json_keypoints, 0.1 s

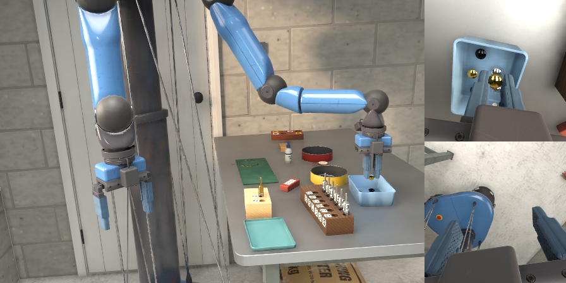R 397 -358 972, 0 0 -100, 0 -100 0, 94. L 554 392 897, 0 0 -100, -70 -72 0, 19. Base. Camera 1130 -706 1340, -75 61 -26, 64 76 -6
{"right": {"points": [397.2, -358.1, 1092.3, 397.1, -300.8, 972.5, 397.1, -414.8, 972.2]}, "left": {"points": [553.5, 391.1, 1017.0, 540.3, 377.6, 896.9, 567.3, 405.5, 897.0]}, "base": [0.0, 0.0, 0.000]}

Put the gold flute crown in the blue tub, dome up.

{"right": {"points": [396.9, -356.6, 1093.0, 396.8, -299.6, 973.0, 396.8, -413.6, 973.0]}, "left": {"points": [553.2, 392.5, 1016.7, 546.6, 385.5, 896.7, 560.5, 399.9, 896.8]}, "base": [-0.1, 0.3, 0.000]}
